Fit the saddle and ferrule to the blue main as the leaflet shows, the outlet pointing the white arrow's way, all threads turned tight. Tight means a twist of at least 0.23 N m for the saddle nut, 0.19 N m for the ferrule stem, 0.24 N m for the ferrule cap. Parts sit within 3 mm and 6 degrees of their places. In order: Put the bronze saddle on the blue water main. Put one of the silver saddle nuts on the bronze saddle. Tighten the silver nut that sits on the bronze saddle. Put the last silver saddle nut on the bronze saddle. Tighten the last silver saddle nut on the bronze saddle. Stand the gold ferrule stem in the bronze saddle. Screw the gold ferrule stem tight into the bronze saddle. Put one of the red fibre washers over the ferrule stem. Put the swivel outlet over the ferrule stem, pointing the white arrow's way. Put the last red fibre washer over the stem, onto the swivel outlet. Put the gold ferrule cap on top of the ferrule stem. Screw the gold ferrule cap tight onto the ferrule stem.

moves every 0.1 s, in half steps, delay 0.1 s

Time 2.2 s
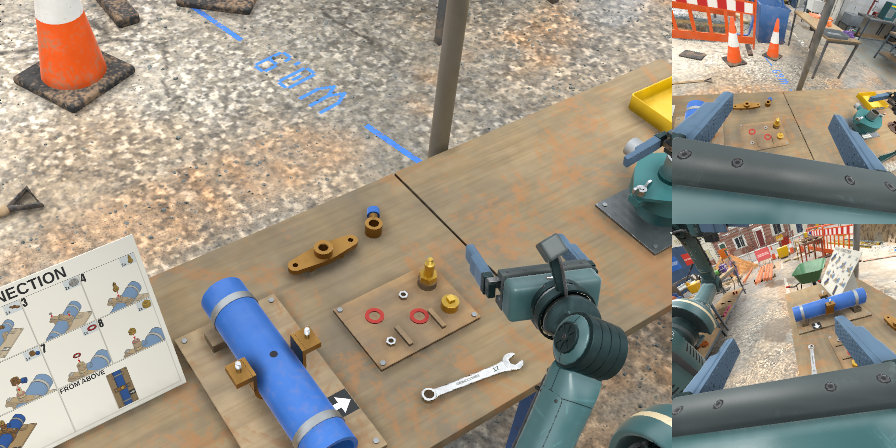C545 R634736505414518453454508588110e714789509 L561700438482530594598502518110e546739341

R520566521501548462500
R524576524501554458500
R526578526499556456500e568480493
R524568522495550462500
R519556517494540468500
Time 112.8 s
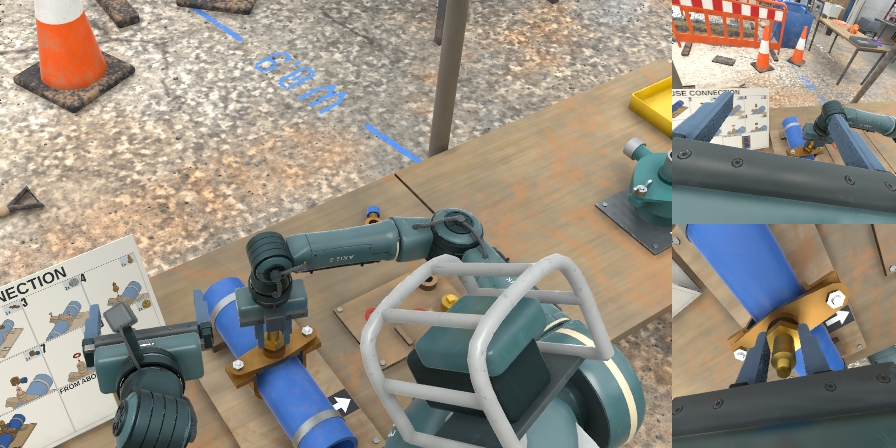C545 R478794467500600501600500501033e551747484 L446700412479530593598502521110e435739315

R500498500498564502500
hold
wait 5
R500496500
hold
hold
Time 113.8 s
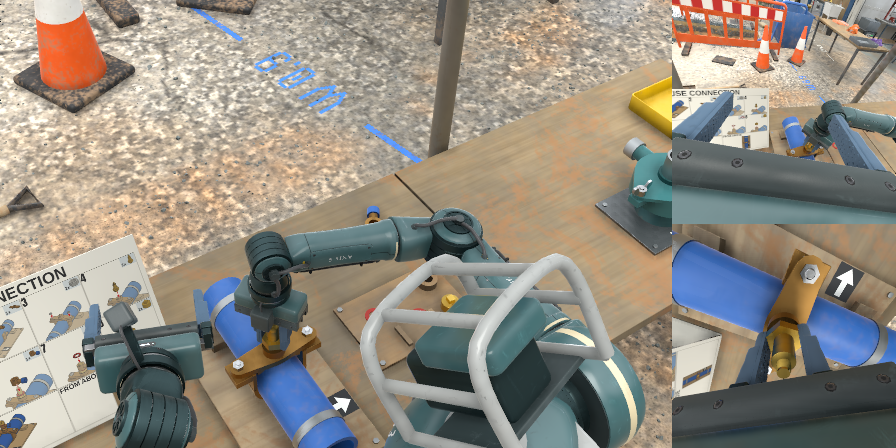C545 R478794467500600501593500463033e551747484 L446700413479530593598502521110e435739315

R500496500498454502513
R500496500500408502500
R500500500500392502500
R500502500500392500500
R500502500502392500500
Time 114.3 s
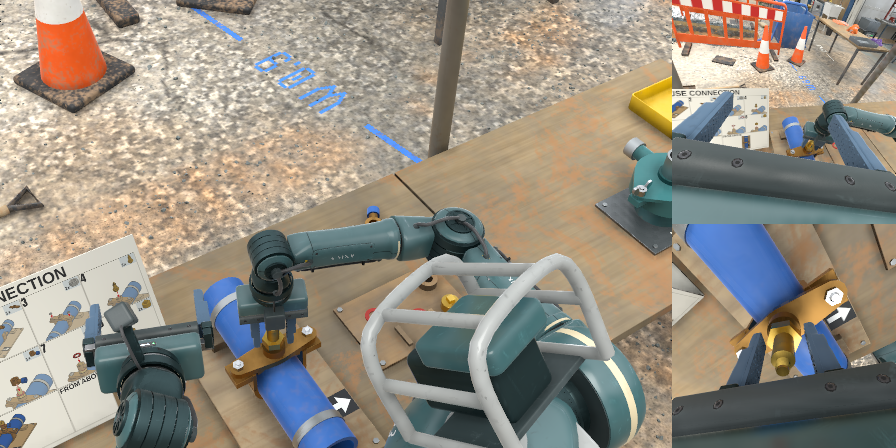C545 R478793467499600500593501537046e551748485 L446700413479530593598502521110e435739315

R500500500502392500500
R500500500500392500500
R500500500500392500500
R500500500502392500500
R500500500502392500500
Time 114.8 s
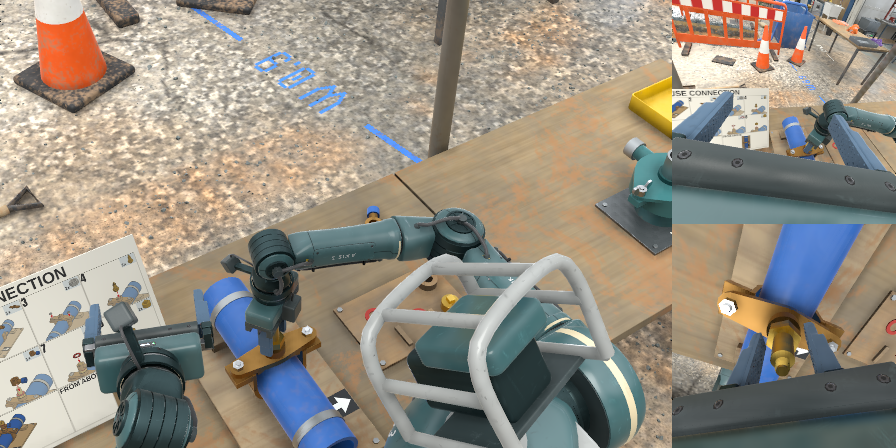C545 R478793467498600499516501599046e552748485 L446700413479530593598502521110e435739315

R500500498502392500500
R500500498502390500500
R500500500500390500500
R500500500500392500500
R500500500502392500500
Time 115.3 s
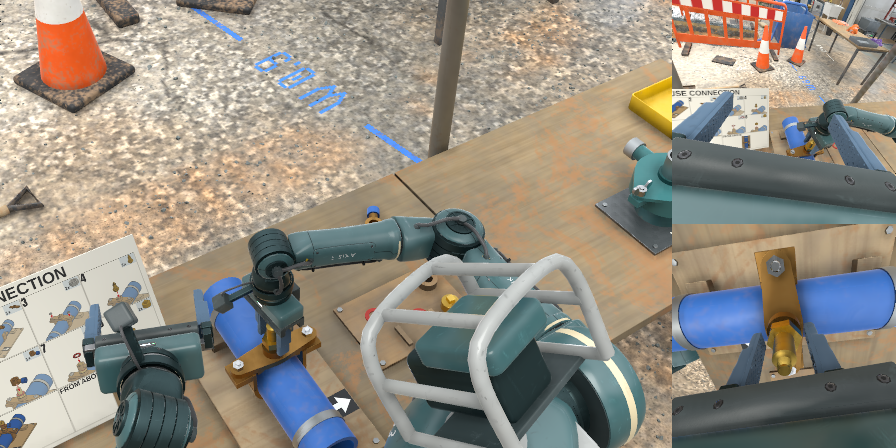C545 R478793466498600498424500564046e552748485 L446700412479530593598502521110e435739315

R500500500502390500500
R500500500502392500500
R500500500502392500500
R500500500502392500500
R500500500500398500500
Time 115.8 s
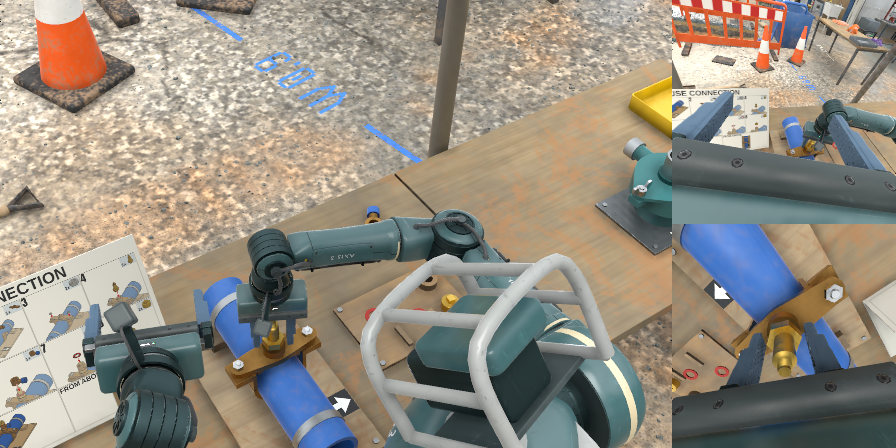C545 R478793466499600499405498467046e551749485 L446700412479530593598502521110e435739315

R500500500500430500500
R500500500500476500483
R500500500500536500500
R500500500500586500500
R500500500500606500500
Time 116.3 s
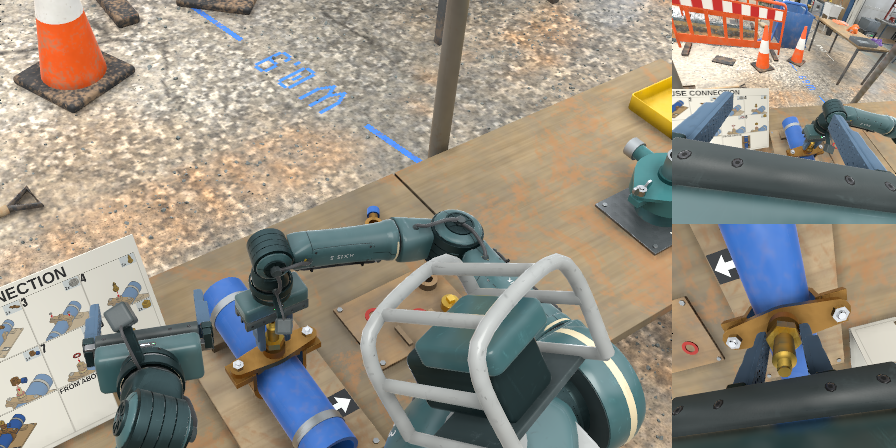C545 R478793466499600498405498468035e551748485 L446700413479530593598502521110e435739315

R500500500498610500500
R500500500498610500500
R500500500498610500490
R500500500498610500500e498506500
R500500500498610500500
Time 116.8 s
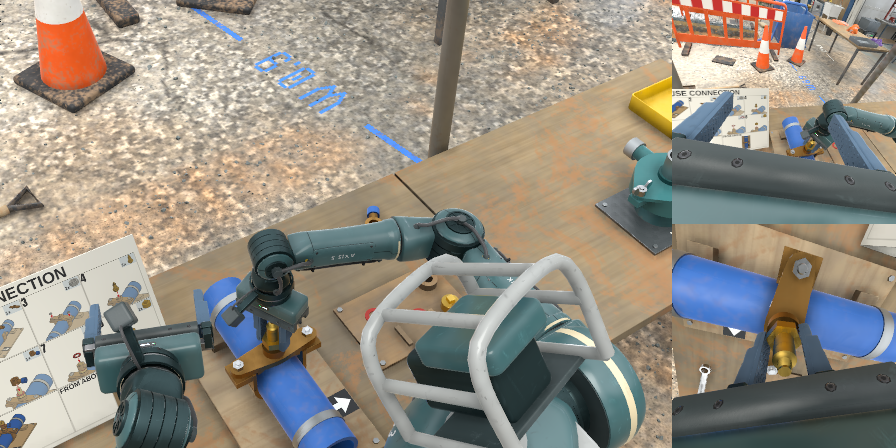C545 R478794466498600498425500566032e552749485 L446700412479530593598502521110e435739315

R500500502498610500495
R500500502498610500500
R500500502500610500494
R500500500500612500500
R500500500498612500500
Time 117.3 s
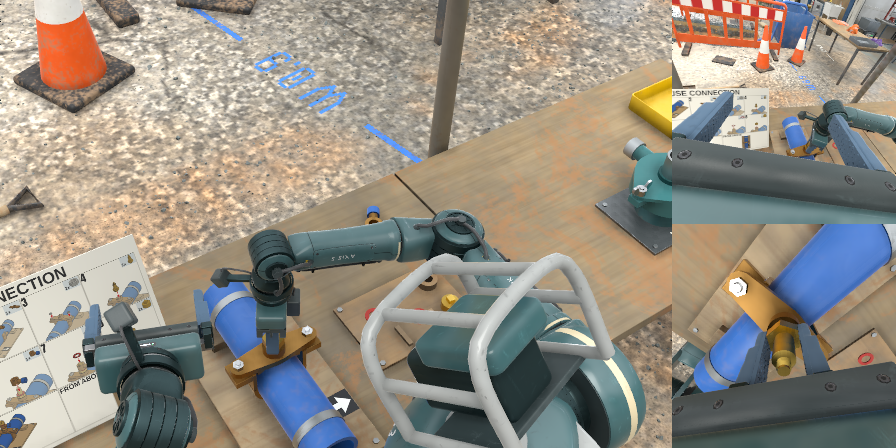C545 R478794466498600500520501598033e552749485 L446700412479530593598502521110e435739315

R500500500498610500500
R500500500498610500500
R500500500498608500500
R500500500496608502500
R500500500496610502500
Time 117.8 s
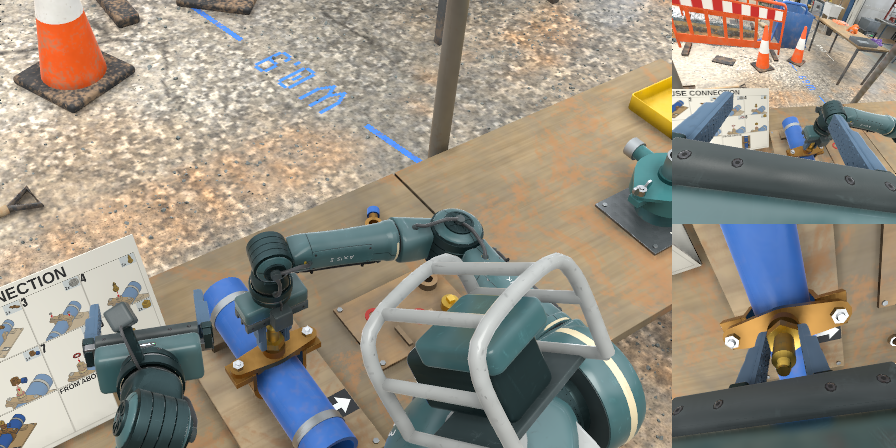C545 R478794467499600501595501532033e551748485 L446700412479530593598502521110e435739315

R500500500496610502500
R500500500498602502500
R500500500498564502500
R500500500498522502500
hold
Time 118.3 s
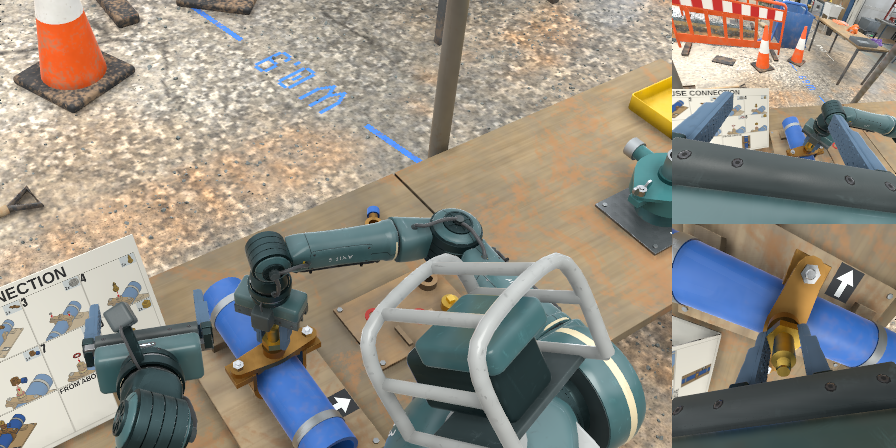C545 R478794467500600501593500463033e551748484 L446700412479530593598502521110e435739315

hold
R500500500498454502513
R500500500500408502500
R500500500500392502500
R500500500500392500500
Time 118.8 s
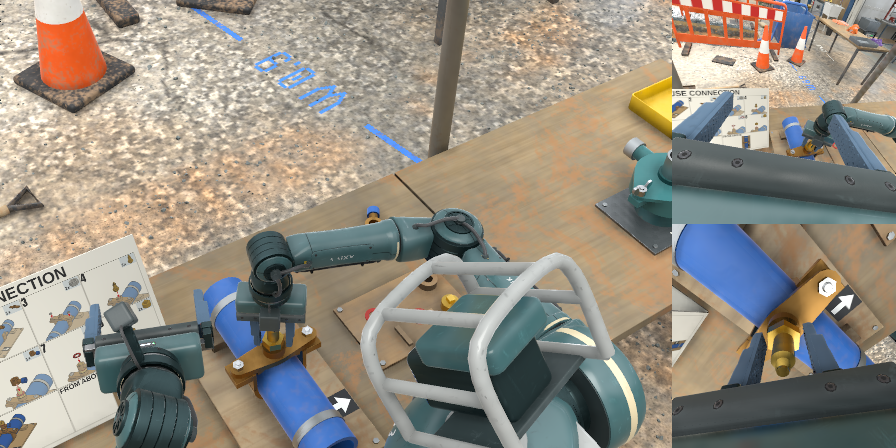C545 R478794467499600500598501517046e551748485 L446700413479530593598502521110e435739315

R500500500500392500500
R500500500500392500500
R500500500502392500500
R500500500502390500500
R500500500502392500500
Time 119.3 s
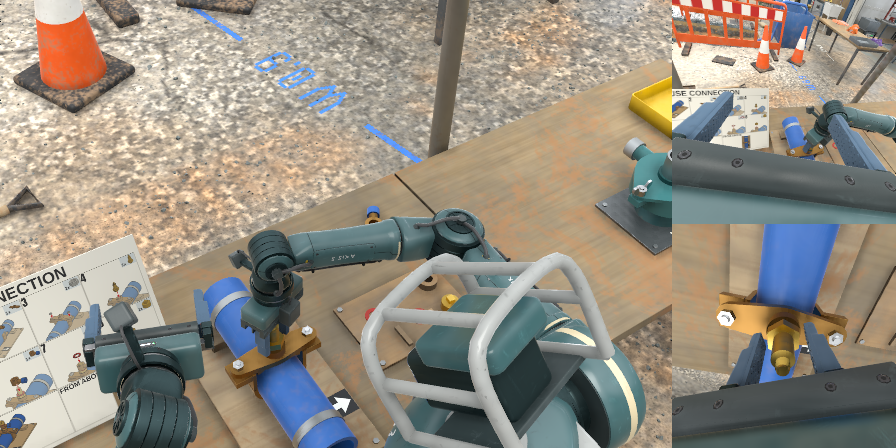C545 R478794467498600500536501593046e552748485 L446700412479530593598502521110e435739315

R500500500500392500500
R500500500500392500500
R500500500502392500500
R500500500502392500500
R500500500500392500500
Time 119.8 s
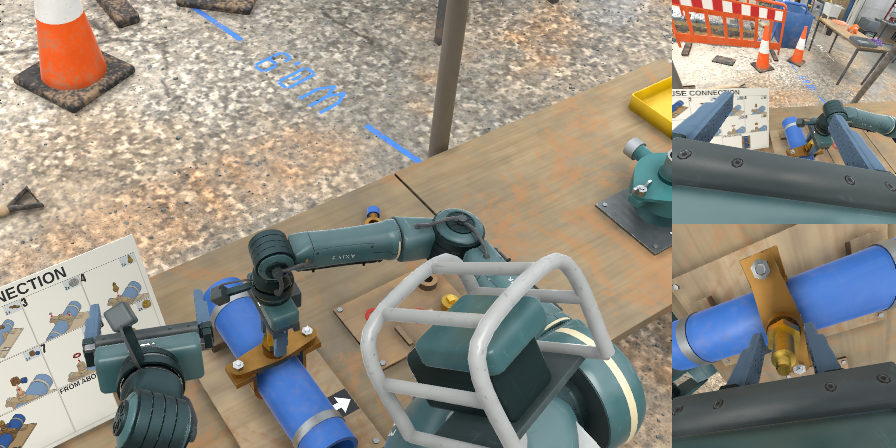C545 R478794467498600499438500579046e552748485 L446700412479530593598502521110e435739315

R500500500500392500500
R500500500502392500500
R500500500502392500500
R500500500502390500500
R500500500500390500500
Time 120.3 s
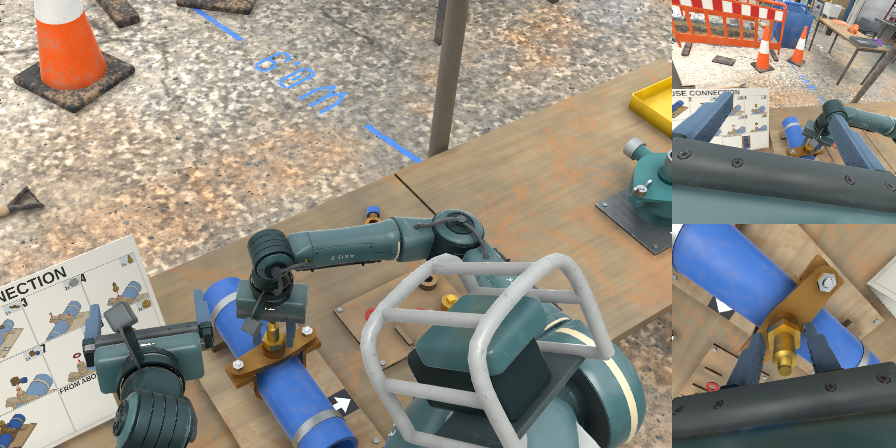C545 R478794467499600498401499487046e551749485 L446700412479530593598502521110e435739315

R500500500500398500500
R500500500502432500500
R500500500502476500483
R500500500500536500500
R500500500498586500500
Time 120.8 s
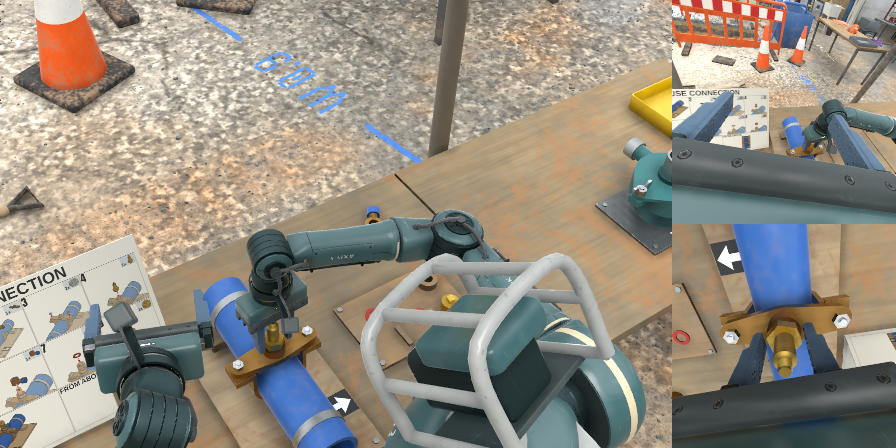C545 R478794466499600499413499450036e551749485 L446700412479530593598502521110e435739315

R500500500498608500500
R500500500498610500500
R500500500498610500500
R500500500498610500490e498506500
R500500500498612500500
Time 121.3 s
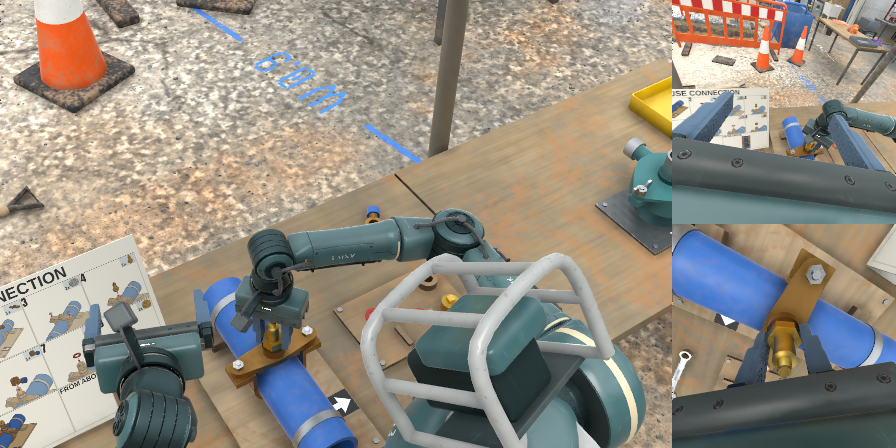C545 R478794466498600499413499549035e552749485 L446700412479530593598502521110e435739315

R500500500498610500500
R500500500498610500500
R500500500498610500500
R500500500498610500500
R500500500498610500500
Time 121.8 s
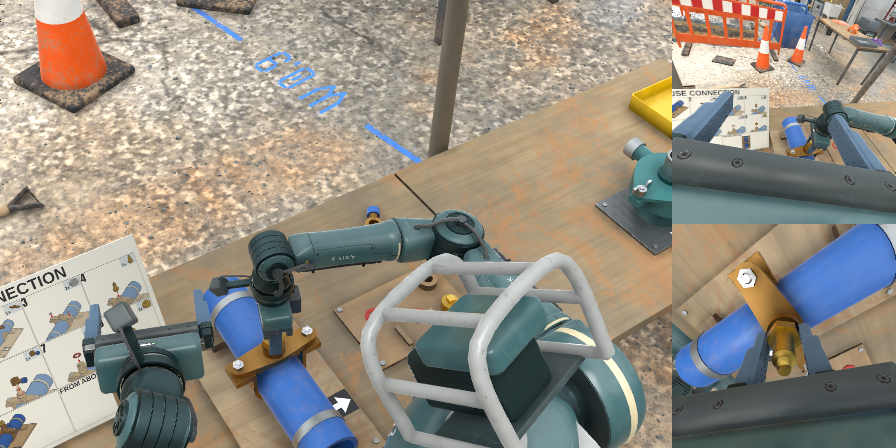C545 R478794466498600500499500600035e552749485 L446700412479530593598502521110e435739315

R500500500498610500500
R500500500498610500500
R500500502498610500500
R500500502498610500500
R500500500498610500500
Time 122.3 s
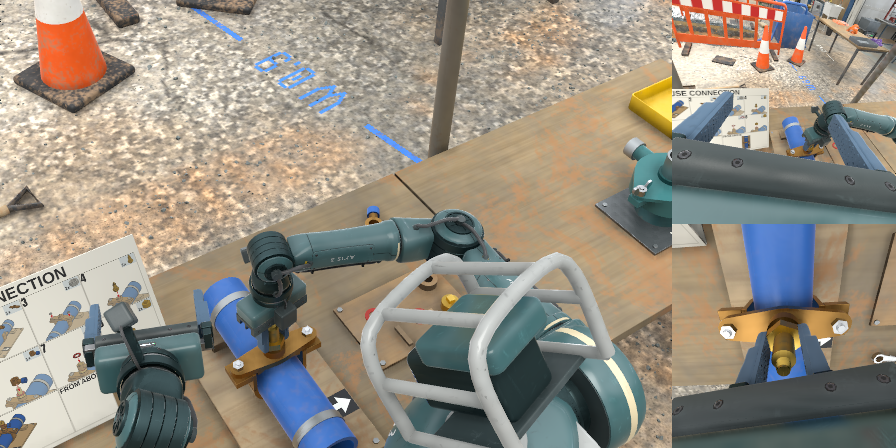C545 R478794466499600500586501551033e551748485 L446700412479530593598502521110e435739315

R500500500498612502500
R500500500498610502504
R500500500498602502500
R500500500498564502500
R500500500498522502500
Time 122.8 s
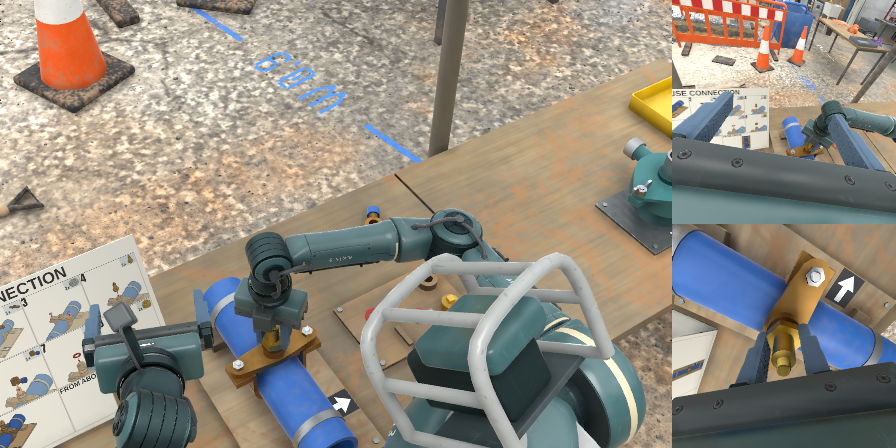C545 R478794466500600501593500464033e551748484 L446700412479530593598502521110e435739315

hold
hold
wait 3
R500500500498454502513
R500500500500408502500
R500500500500392502500
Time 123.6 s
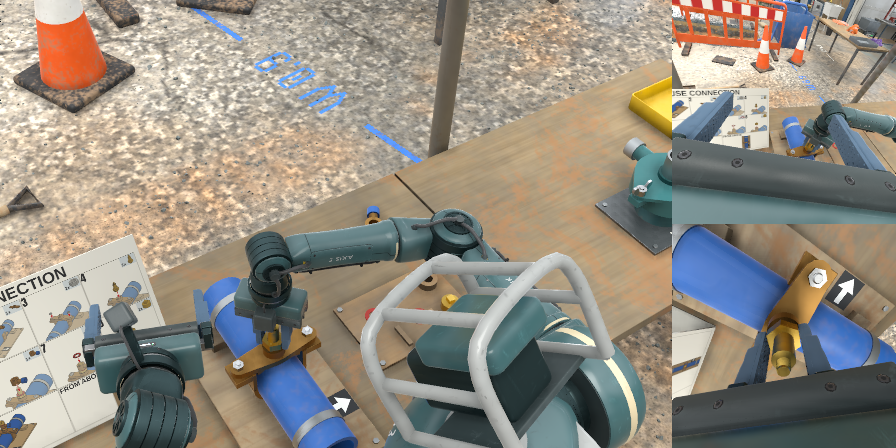C545 R478794467499600500600501496043e551748485 L446700413479530593598502521110e435739315

R500500500500392500500
R500500500500392500500
R500500500500392500500
R500500500502392500500
R500500500502390502500
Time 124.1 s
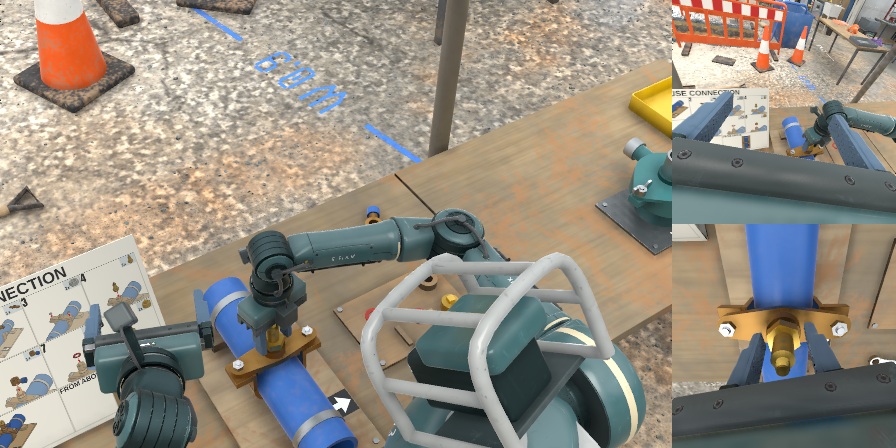C545 R478794466499600500554501584046e552748485 L446700413479530593598502521110e435739315

R500500500502392500500
R500500500502390500500
R498500500500392500500
R500500500500390500500
R500500500502390500500
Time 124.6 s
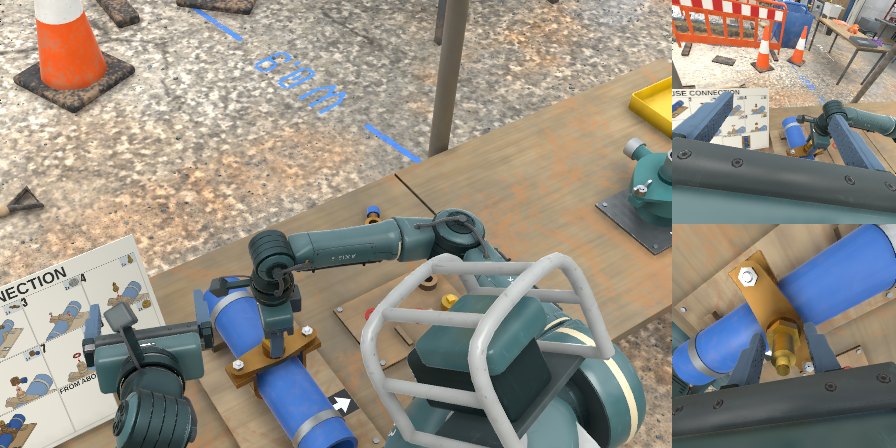C545 R478794467498600499456500590046e552749485 L446700413479530593598502521110e435739315

R500500500502392500500
R500500500502392500500
R500500500500390500500
R500500500500392500500
R500500500502392500500
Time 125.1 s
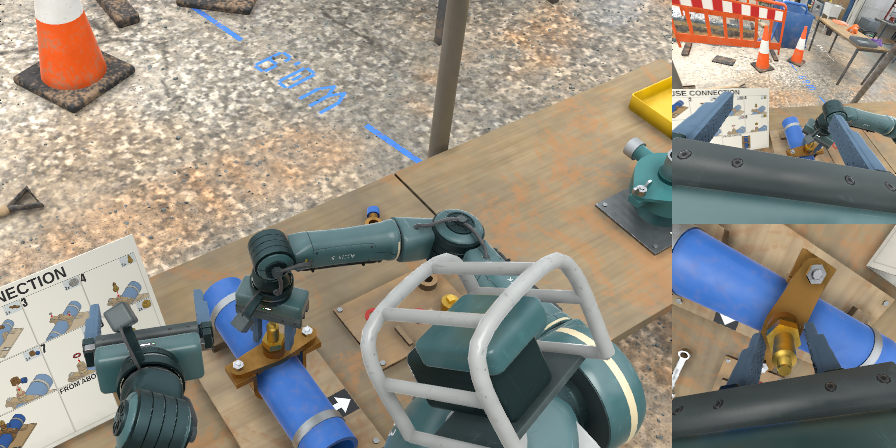C545 R478794467499600498400499508046e552749485 L446700412479530593598502521110e435739315

R500500500502390500500
R500500500502398500500
R500500500502432500500
R502500500500476500483
R500500500500536500500
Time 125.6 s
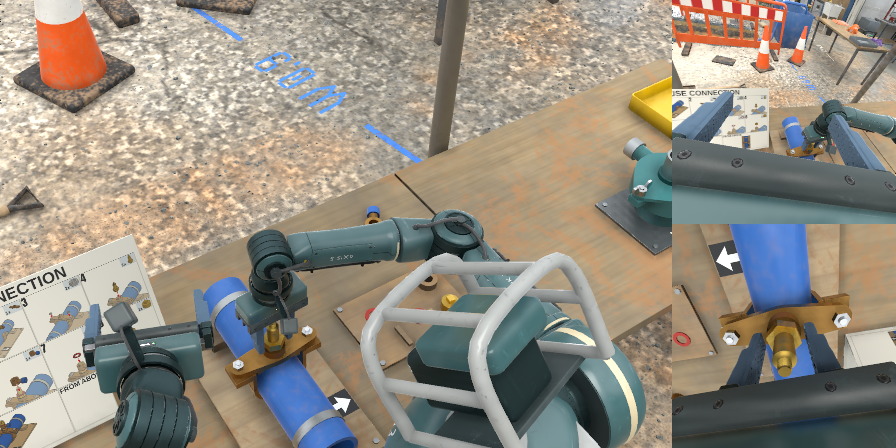C545 R478794466499600498420498440046e551749485 L446700412479530593598502521110e435739315

R500500500498586500500
R500500500498606500500
R500500500498610500500
R500500500498610500500e498506500
R500500500498610500490
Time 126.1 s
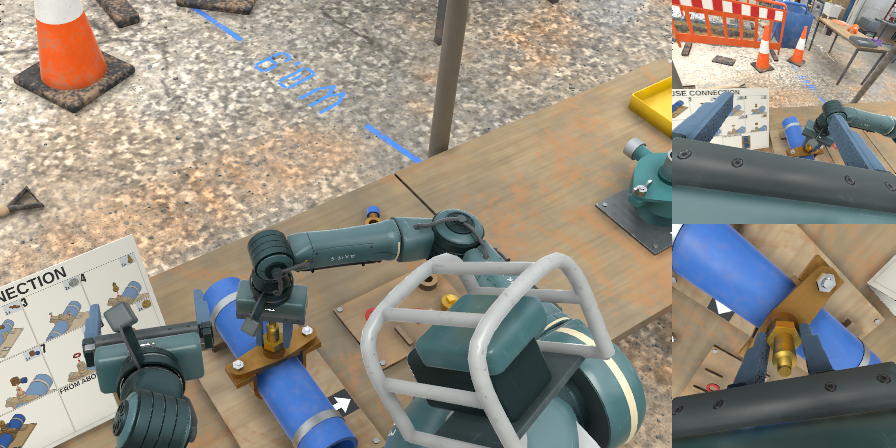C545 R478794466498600498404499529036e552749485 L446700412479530593598502521110e435739315

R500500500498612500500
R500500500498610500500
R500500500498610500500
R500500500498610500500
R500500500498610500500
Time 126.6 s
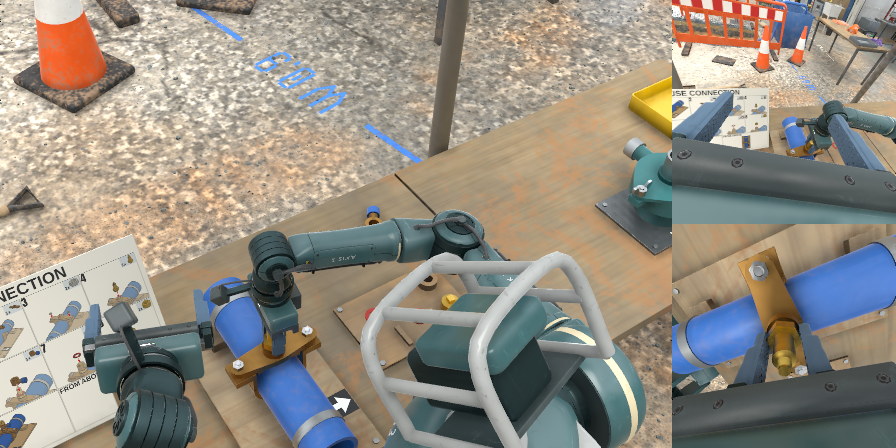C545 R478794466498600500478500597035e552749485 L446700412479530593598502521110e435739315

R500500500498610500500
R500500500496612500500
R500500500496610500500
R500500500498610502500
R500500500498610502500
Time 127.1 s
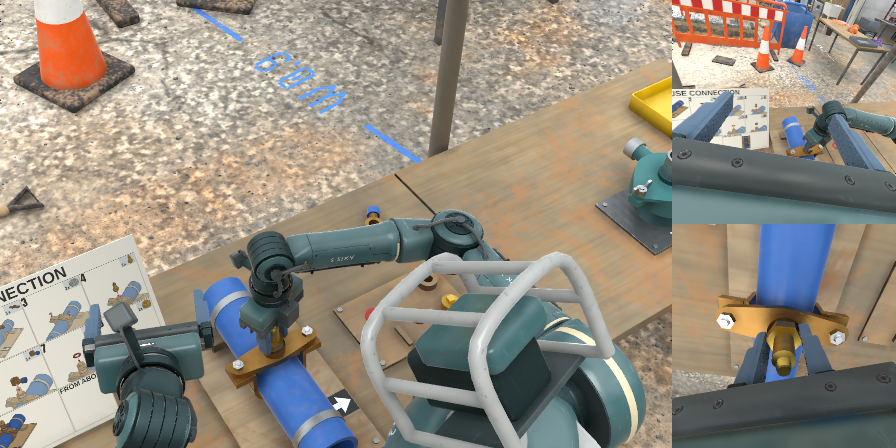C545 R478794466499600500574501568035e551749485 L446700412479530593598502521110e435739315

R500500502498610502500
R500500502498610500500
R500500500498610502500
R500500500500602502500
R500500500500564502500
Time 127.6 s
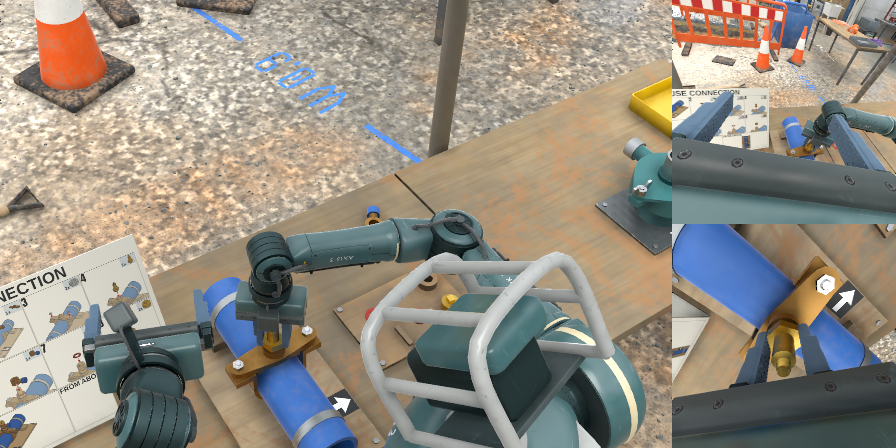C545 R478794467500600500596500472033e551748484 L446700413479530593598502521110e435739315

R500500500498522502504
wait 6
R500502500
hold
hold
R500502500500454502513
R500502500500408500500
